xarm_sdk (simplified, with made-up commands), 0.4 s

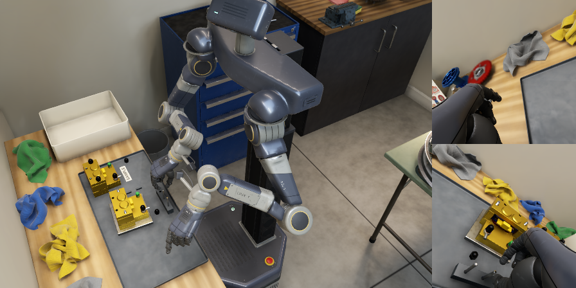R 362 -6 108, 6 -1 -100, 98 -17 6, 8, tips 15 31 124, 15 63 125, 6 44 74, -10 40 66, -22 39 60. L 409 274 176, 1 0 -100, -94 -34 -1, 72, tips 15 12 123, 15 -105 124, 6 -43 75, -10 -40 66, -21 -39 59. Base. Camera 638 915 1272, -34 -62 -71, -88 48 0
right.set_servo_cartesian([361.7, -5.5, 107.7, 176.8, -0.2, 80.2])
right.set_gripper_position(69)
right.move_thumb(15.0, 30.6, 124.3)
right.move_index(15.2, 63.2, 125.3)
right.move_middle(6.4, 43.5, 74.4)
right.move_ring(-9.9, 40.3, 65.8)
right.move_little(-21.5, 39.1, 59.8)
left.set_servo_cartesian([409.4, 273.7, 176.3, -179.5, -0.1, -69.9])
left.set_gripper_position(634)
left.move_thumb(14.8, 12.3, 122.9)
left.move_index(15.4, -105.4, 123.7)
left.move_middle(6.0, -43.2, 74.5)
left.move_ring(-10.0, -40.3, 65.9)
left.move_little(-21.4, -39.2, 59.2)
base.move(0.0, 0.0, 0.0)

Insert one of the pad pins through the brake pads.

right.set_servo_cartesian([361.8, -7.3, 87.8, 176.8, -0.2, 80.1])
right.move_thumb(14.8, 30.2, 124.2)
right.move_index(15.5, 63.3, 125.1)
right.move_middle(6.3, 43.4, 74.9)
right.move_ring(-9.4, 39.9, 65.8)
right.move_little(-21.3, 39.1, 59.9)
left.set_servo_cartesian([409.3, 273.6, 176.4, -179.5, -0.1, -69.9])
left.set_gripper_position(632)
left.move_thumb(14.9, 11.8, 122.7)
left.move_index(15.5, -105.6, 123.7)
left.move_middle(6.0, -43.1, 74.5)
left.move_ring(-10.0, -40.3, 65.7)
left.move_little(-21.1, -39.2, 59.2)
base.move(0.1, 0.0, 0.0)
